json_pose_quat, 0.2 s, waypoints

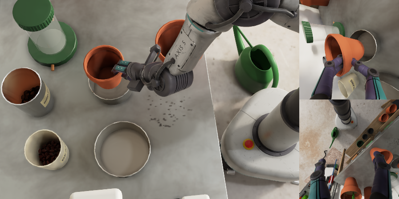R 223 36 1192, 0 0 -100, 0 100 0, 83, tips 0 -50 96, 8 49 97, -8 49 97. L 407 391 1037, 71 12 -69, -68 -12 -72, 0, tips 0 7 94, 8 -3 96, -8 -5 95. Camera 136 575 1767, 23 -23 -95, -77 -64 -4
{"right": {"position": [0.223, 0.036, 1.192], "rotation": [0.000, 0.000, 1.000, 0.000], "gripper": 0.083, "thumb": [0.000, -0.050, 0.096], "index": [0.008, 0.049, 0.097], "middle": [-0.008, 0.049, 0.097]}, "left": {"position": [0.407, 0.391, 1.037], "rotation": [0.302, -0.703, 0.591, -0.254], "gripper": 0.000, "thumb": [0.000, 0.007, 0.094], "index": [0.008, -0.003, 0.096], "middle": [-0.008, -0.005, 0.095]}}

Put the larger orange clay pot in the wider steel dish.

{"right": {"position": [0.223, 0.036, 1.193]}, "left": {"position": [0.410, 0.387, 0.989], "rotation": [0.303, -0.703, 0.591, -0.254], "thumb": [0.000, -0.015, 0.079], "index": [0.008, 0.018, 0.082], "middle": [-0.008, 0.010, 0.086]}}
